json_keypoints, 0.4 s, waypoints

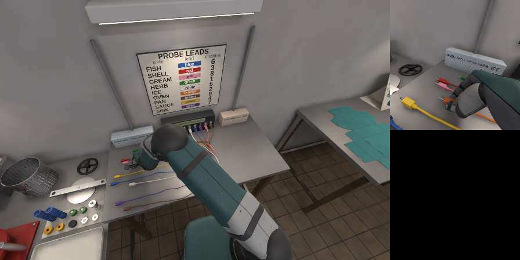R 459 520 872, -13 49 -86, 96 27 1, 1, tips 16 34 124, 16 55 126, 7 44 66. Base. Head 0 48. Camera 20 173 1660, 67 -1 -74, -1 -100 0
{"arm": {"points": [475.0, 461.2, 975.6, 449.6, 517.4, 872.2, 469.4, 523.0, 872.4], "thumb": [16.5, 34.0, 124.0], "index": [16.4, 55.1, 125.5], "middle": [6.6, 44.0, 66.2]}, "base": [0.0, 0.0, 0.000], "head": [-0.009, 0.839]}

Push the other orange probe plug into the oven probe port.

{"arm": {"points": [492.5, 413.6, 1032.7, 467.9, 473.8, 931.4, 487.6, 477.1, 930.5], "thumb": [16.5, 48.9, 119.0], "index": [19.2, 40.1, 119.5], "middle": [6.6, 45.1, 62.2]}, "head": [-0.009, 0.837]}
